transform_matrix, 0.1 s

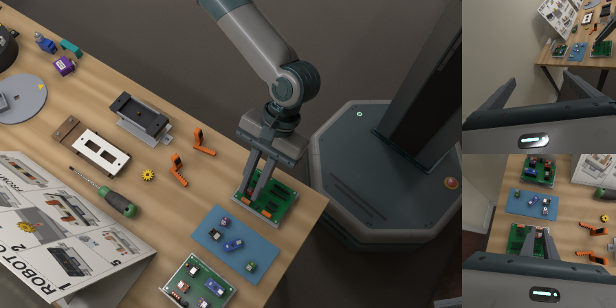R 583 -135 48, 50 9 -86, 18 -98 0, 19. L 607 275 241, 70 -52 -48, -70 -65 -31, 128. Camera 795 72 851, -27 -33 -90, -72 70 -4
right matrix: 0.845 0.185 0.503 0.583 0.159 -0.983 0.095 -0.135 0.511 0.000 -0.859 0.048; gripper: 0.019
left matrix: 0.144 -0.695 0.704 0.607 -0.554 -0.646 -0.525 0.275 0.820 -0.314 -0.478 0.241; gripper: 0.128

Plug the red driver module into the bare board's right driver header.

right matrix: 0.847 0.185 0.498 0.582 0.159 -0.983 0.094 -0.135 0.507 0.000 -0.862 0.036; gripper: 0.010
left matrix: 0.144 -0.695 0.704 0.608 -0.553 -0.647 -0.525 0.275 0.820 -0.314 -0.478 0.240
